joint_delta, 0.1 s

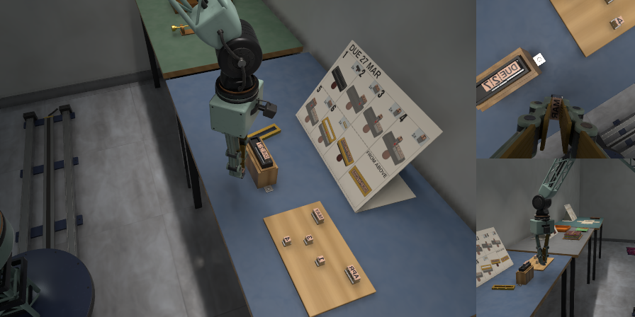R joints 11 44 103 -1 33 31, 790 -149 119, 0 0 -100, -66 -75 0, 14. Torso joints 163. Camera 586 -728 818, 23 64 -74, 94 -33 0

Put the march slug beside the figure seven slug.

R469497451509551698486
